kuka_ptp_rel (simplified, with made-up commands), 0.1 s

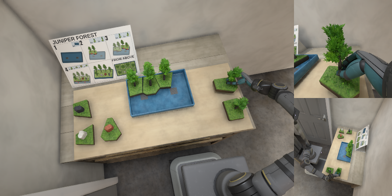R joints 70 56 43 90 43 41 -51, 543 -143 93, 14 79 -60, 99 -16 1, 4, tips 13 30 104, 17 46 105, 3 47 106. Torso joints 498. Base. Camera 181 282 961, 37 1 -93, -15 -99 -7

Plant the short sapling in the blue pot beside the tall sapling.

PTP_REL {A1 0.02, A2 -2.02, A3 0.46, A4 0.65, A5 0.56, A6 -0.46, A7 1.40}
GRIP(0.0)
